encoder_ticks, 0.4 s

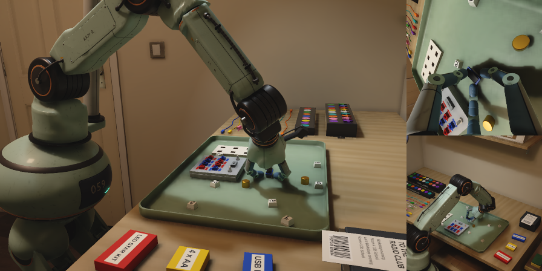R joints 10 45 87 48 61 46, 528 59 23, -3 64 -77, 3 -77 -64, 28, tips 0 -23 147, 20 9 146, -19 9 146. Torso joints 258. Base. Camera 644 -767 352, -32 91 -27, 95 32 -4
2164,2555,3034,2592,2742,2570,28,0,-23,147,20,9,146,-19,9,146,258,0,0,2048

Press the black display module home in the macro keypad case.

2163,2552,3036,2592,2743,2572,28,0,-20,147,18,10,147,-17,10,147,258,0,0,2048
